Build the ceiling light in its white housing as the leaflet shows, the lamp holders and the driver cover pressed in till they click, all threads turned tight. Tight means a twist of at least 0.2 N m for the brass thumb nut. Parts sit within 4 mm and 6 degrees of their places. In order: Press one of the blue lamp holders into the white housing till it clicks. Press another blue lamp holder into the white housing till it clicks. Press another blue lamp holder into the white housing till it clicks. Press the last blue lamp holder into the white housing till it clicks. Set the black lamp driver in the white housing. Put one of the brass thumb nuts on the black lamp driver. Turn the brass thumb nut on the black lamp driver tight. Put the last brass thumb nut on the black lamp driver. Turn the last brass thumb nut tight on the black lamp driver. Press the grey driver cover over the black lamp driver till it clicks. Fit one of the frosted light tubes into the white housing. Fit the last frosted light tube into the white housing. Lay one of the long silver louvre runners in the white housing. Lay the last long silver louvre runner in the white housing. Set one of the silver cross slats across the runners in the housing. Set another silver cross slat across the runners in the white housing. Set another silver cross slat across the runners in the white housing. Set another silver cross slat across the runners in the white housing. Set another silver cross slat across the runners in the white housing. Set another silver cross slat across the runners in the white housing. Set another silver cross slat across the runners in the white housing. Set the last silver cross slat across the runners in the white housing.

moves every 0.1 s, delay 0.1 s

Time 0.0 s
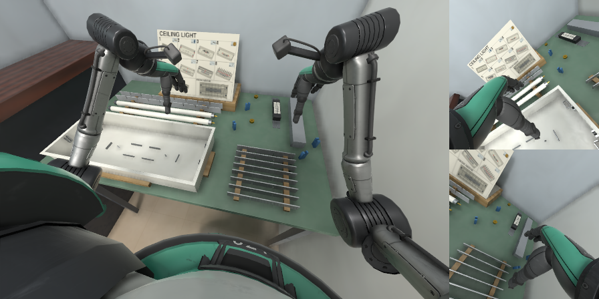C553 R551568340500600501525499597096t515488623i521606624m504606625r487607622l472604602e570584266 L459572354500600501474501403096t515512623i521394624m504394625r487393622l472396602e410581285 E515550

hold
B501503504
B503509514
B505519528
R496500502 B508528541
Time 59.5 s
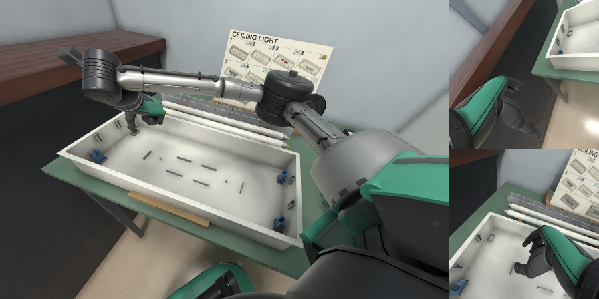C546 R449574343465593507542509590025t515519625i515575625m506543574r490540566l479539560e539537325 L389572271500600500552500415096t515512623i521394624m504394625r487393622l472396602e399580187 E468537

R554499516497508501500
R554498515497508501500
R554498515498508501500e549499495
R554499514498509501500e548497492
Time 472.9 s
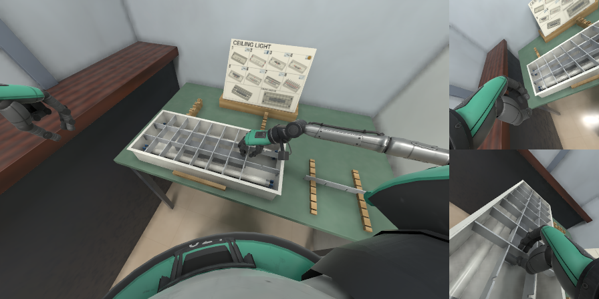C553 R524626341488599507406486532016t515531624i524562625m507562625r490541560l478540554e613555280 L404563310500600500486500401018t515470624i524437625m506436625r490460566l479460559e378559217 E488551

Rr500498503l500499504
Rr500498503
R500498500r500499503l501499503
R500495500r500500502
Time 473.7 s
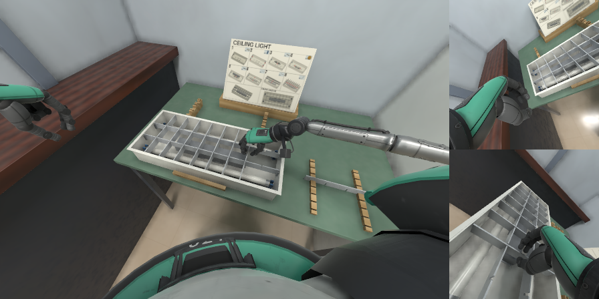C553 R526621341488599507407486535015t515532624i524562625m507562625r490540565l479538559e616550278 L404563310500600500486500401018t515470624i524437625m506436625r490460566l479460559e378559217 E488551

R531482497499515498500
R537488496498518498500
R540492494498519499500
R541493493498519499500
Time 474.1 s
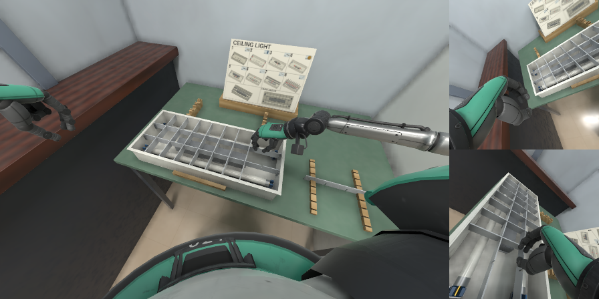C553 R540614340492599507417490555015t515532624i524562625m507562625r490540566l479538559e623540268 L404563310500600500486500401018t515470624i524437625m506436625r490460566l479460559e378559217 E488551

R541495493498520498500
R541496492498520498500
R541497491499519499500
R542498490499519499500
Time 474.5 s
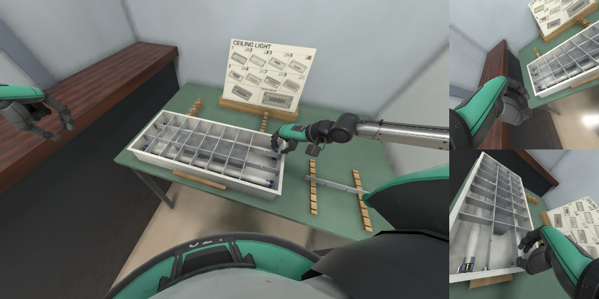C553 R557613336496600507436492576015t515532624i524562625m507562625r490540566l479538559e626528258 L404563310500600500486500401018t515470624i524437625m506436625r490460566l479460559e378559217 E488551

R542499489499520500500
R541499488499520500500
R540500487499520500500
R540502486499520499500
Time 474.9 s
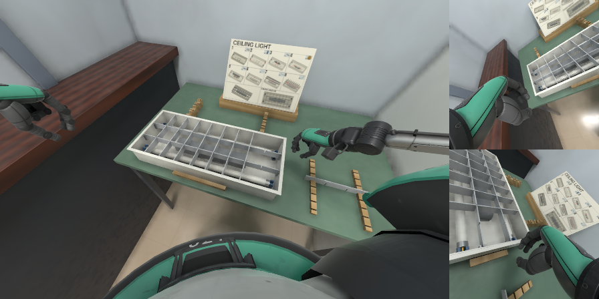C553 R575612332498600507460493591015t515532624i524562625m506562625r490540566l479538559e626519247 L404563310500600500486500401018t515470624i524437625m506436625r490460566l479460559e378559217 E488551

R540503485499520499500e499497473
R540503485500519500500
R539504484500519500500
R538507483500519500500
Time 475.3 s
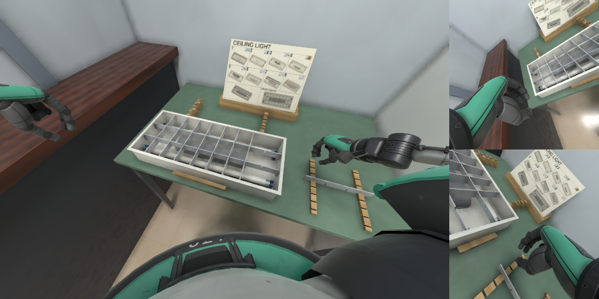C553 R592613326499600507487493599015t515532624i524562625m506562625r490540566l479538559e626518235 L404563310500600500486500401018t515470624i524437625m506436625r490460566l479460559e378559217 E488551

R536513483500519500500
R535521483500518499500
R532531483500516499500
R528538485501515499500
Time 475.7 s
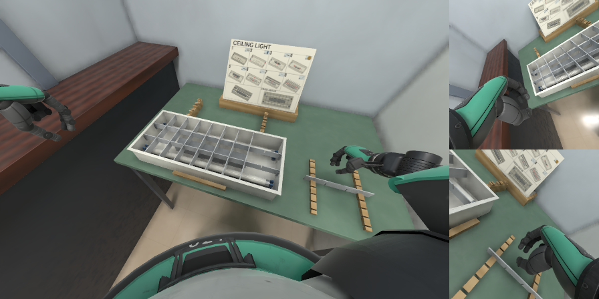C553 R607620319501600507514493599015t515532624i524562625m506562625r490540566l479538559e625523228 L404563310500600500486500401018t515470624i524437625m506436625r490460566l479460559e378559217 E488551

R522539488501512500500
R516536492501509500500
R510529495
R504521499500502499500
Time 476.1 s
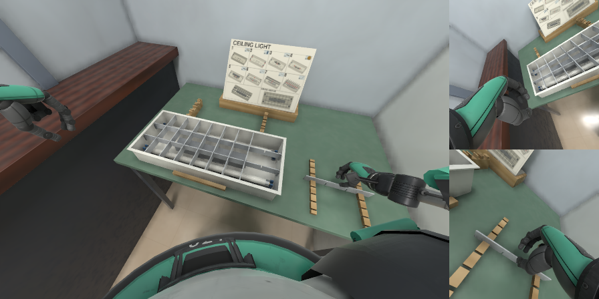C553 R615636315502600508530492595015t515532624i524562625m506562625r490540566l479538559e626533228 L404563310500600500486500401018t515470624i524437625m506436625r490460566l479460559e378559217 E488551

R501513500
R500507500
R500503500
R500501500
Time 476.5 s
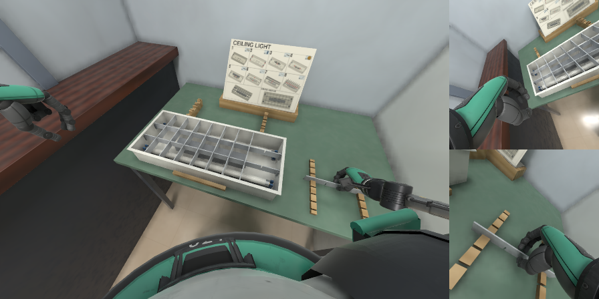C553 R616641315502600508530492595015t515532624i524562625m506562625r490540566l479538559e626536230 L404563310500600500486500401018t515470624i524437625m506436625r490460566l479460559e378559217 E488551

hold
hold
Rt500501500i499497500m500498500
Rt500503500i499495500m500495500
hold
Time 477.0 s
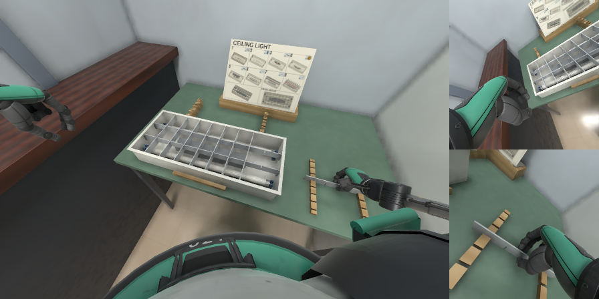C553 R616642315503600508530492595012t515533624i524560625m507560625r490540566l479538559e626536230 L404563310500600500486500401018t515470624i524437625m506436625r490460566l479460559e378559217 E488551

Rt500503500i500495500m500495500
Rt500503500i500495500m500495500
Ri500495500m500495500
Rt500503501i500495500m500495500
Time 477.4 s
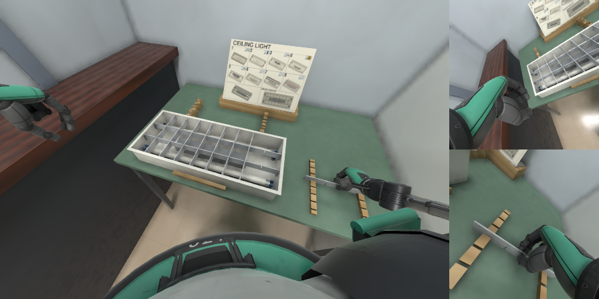C553 R616642315503600508530492595003t515536624i523554626m507553625r490540566l479538559e626536230 L404563310500600500486500401018t515470624i524437625m506436625r490460566l479460559e378559217 E488551

Rt500503501
Rt500507498i499496498m499497498
Rt503523489i497489494m499490493r500500498l500501498
Rt505537479i495482490m498483489r500500497l501500497
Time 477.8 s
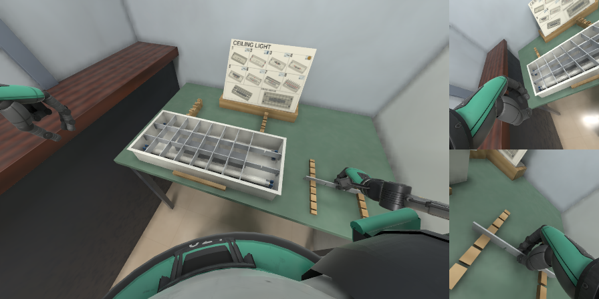C553 R616642315503600508530492595000t515538624i523551625m507551625r490540565l479539559e626536230 L404563310500600500486500401018t515470624i524437625m506436625r490460566l479460559e378559217 E488551

Rt506539476i495480489m498481488r500500497l501500497
R500498500i494480490m497481488r500500497l501500497
R500495500m498480488r500500497
R499489500t506537478r500500497l500500498
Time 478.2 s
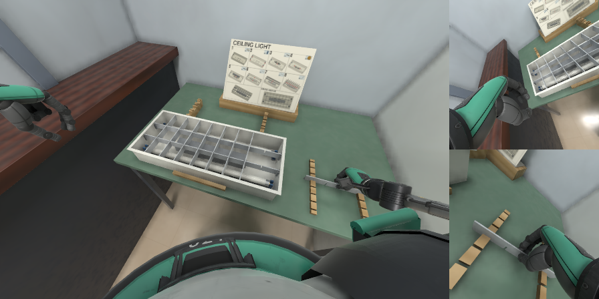C553 R616641315503600508530492595000t515540623i524551625m506551625r490540561l479539555e626536229 L404563310500600500486500401018t515470624i524437625m506436625r490460566l479460559e378559217 E488551

R495479502500498500500i493479489r500501497l500500498
R489470505500495500500
R482462508500492500500
R476458512500489500500t506538477r500501498l500501499
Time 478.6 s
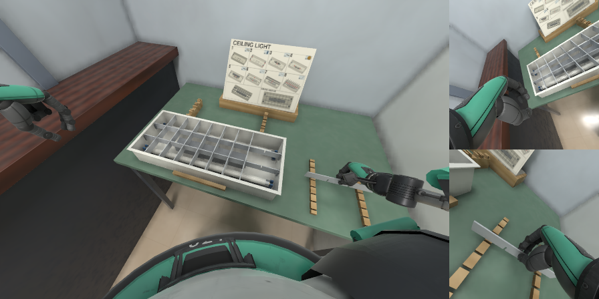C553 R612629316502600508524492597000t515539623i524551625m506551625r490541558l479539553e626528227 L404563310500600500486500401018t515470624i524437625m506436625r490460566l479460559e378559217 E488551

R471460514500486500500
R467465516500483501500
R462473518499480501500r499501499l500501499e500485518
R457481519499476501500e501489526
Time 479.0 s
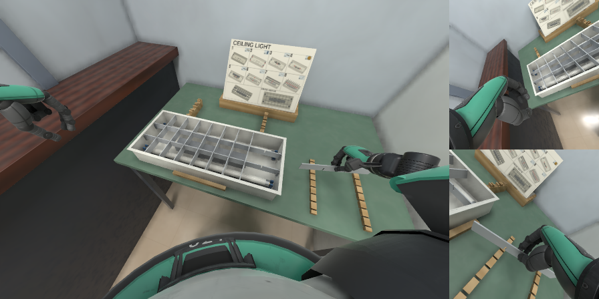C553 R598615323500600508501492600000t515539623i524551625m506551625r490542557l478540552e625519231 L404563310500600500486500401018t515470624i524437625m506436625r490460566l479460559e378559217 E488551

R453488519500473501500
R450492518500471501500
R449495517500470500500
R449496516500469500500
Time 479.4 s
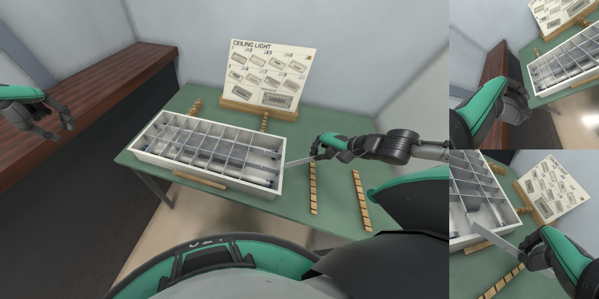C553 R577611330498600506461493592000t515539623i524551625m506551625r490542557l478541551e626516246 L404563310500600500486500401018t515470624i524437625m506436625r490460566l479460559e378559217 E488551

R451497514501469501500
R452499512501469501500
R451501510500468501500
R449503508500466501500
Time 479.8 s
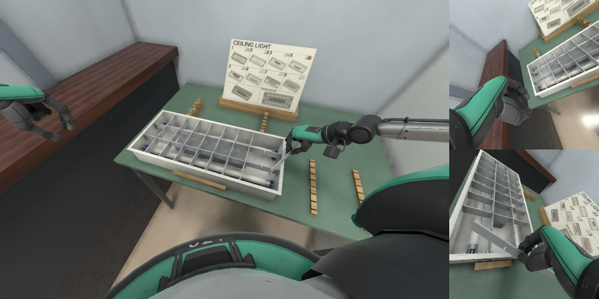C553 R557611335495600504425493565000t515539623i524551625m506551625r490542557l478541551e625525261 L404563310500600500486500401018t515470624i524437625m506436625r490460566l479460559e378559217 E488551

R454506505501468501500
R463509504501473501500
R476510503500482501500
R488509501500491500500
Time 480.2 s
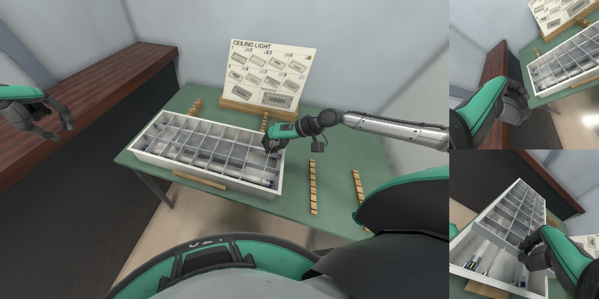C553 R541614336492600502406492532000t515539623i524551625m506551625r490542557l478541551e621546269 L404563310500600500486500401018t515470624i524437625m506436625r490460566l479460559e378559217 E488551

R496506500
hold
hold
hold
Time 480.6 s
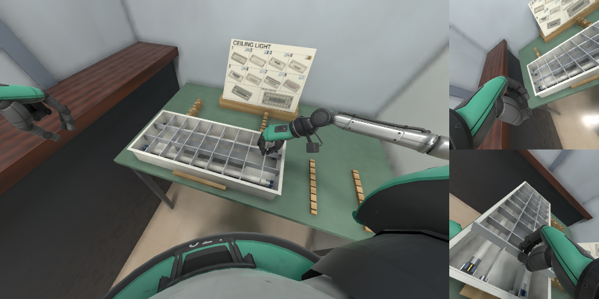C553 R540616336493600502405492530000t515539623i524551625m506551625r490542557l478541551e621548270 L404563310500600500486500401018t515470624i524437625m506436625r490460566l479460559e378559217 E488551

hold
R501500500502500502500
R501500500504500503500
R502500500504499503500
R502501500504499502500
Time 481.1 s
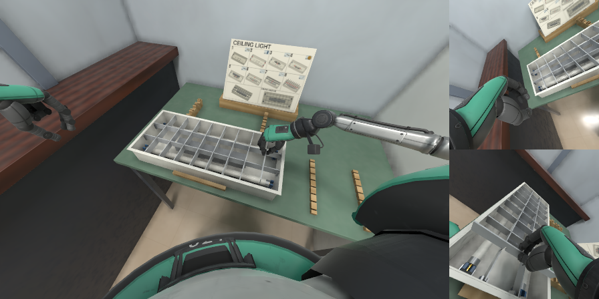C553 R540616337490599506405489530000t515539623i524551625m506551625r490542557l478541551e621546269 L404563310500600500486500401018t515470624i524437625m506436625r490460566l479460559e378559217 E488551

R501503500
R499504500501500501500
R499504500i493478488m498480487r500501499l500501499
R500503499
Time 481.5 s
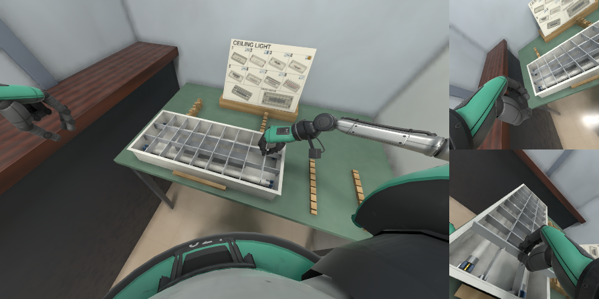C553 R540617337488599508405486529000t515539623i524551625m506551625r490542556l478541551e622546269 L404563310500600500486500401018t515470624i524437625m506436625r490460566l479460559e378559217 E488551

R500502498
R499502497
R499503498
R500504499499500500500
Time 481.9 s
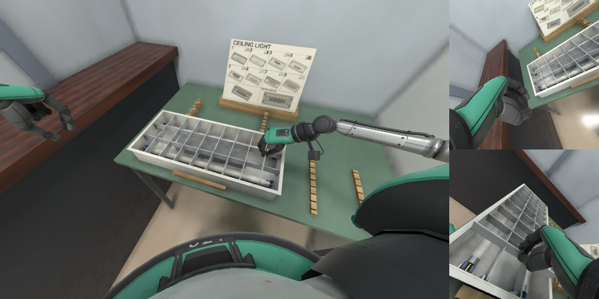C553 R540619336488599508405486529000t515539623i524551625m506551625r490543556l478542551e621547269 L404563310500600500486500401018t515470624i524437625m506436625r490460566l479460559e378559217 E488551

R501505500498500500500
R500505501497500501500
R500505501
R500505501
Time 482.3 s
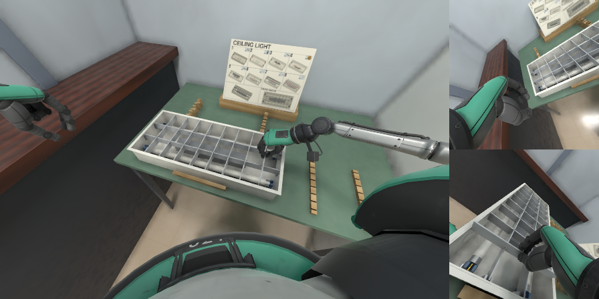C553 R540621336487599505405486529000t515539623i524551625m506551625r490543556l478542551e621549269 L404563310500600500486500401018t515470624i524437625m506436625r490460566l479460559e378559217 E488551

R500503500499500500500
hold
hold
hold
